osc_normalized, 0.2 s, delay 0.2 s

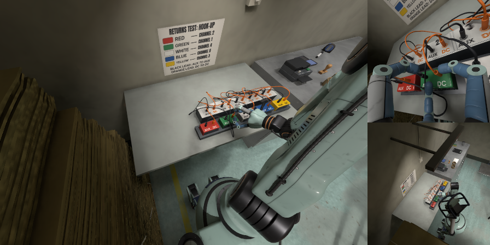R 327 -199 972, 82 34 -47, -27 -49 -83, 40, tips 0 -28 133, 25 14 133, -24 14 133. Base. Camera 39 188 1503, 51 -17 -85, -31 -95 0

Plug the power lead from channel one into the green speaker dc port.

[-0.041, -0.017, 0.224, 0.000, 0.000, 0.000, 0.44, 0.000, 0.000, 0.000, 0.000, 0.000, 0.000, 0.000, 0.000, 0.000, 0.000, 0.000, 0.000]
